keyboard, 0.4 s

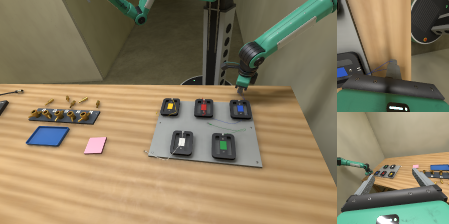R -363 181 981, 35 16 -92, -93 15 -33, 110. L 265 561 608, 2 98 19, 46 -18 87, 0. Camera 586, -10 74 67, 99 13 0

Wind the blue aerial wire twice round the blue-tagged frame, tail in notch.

L> a36 f5 s12 k2 q21 j4
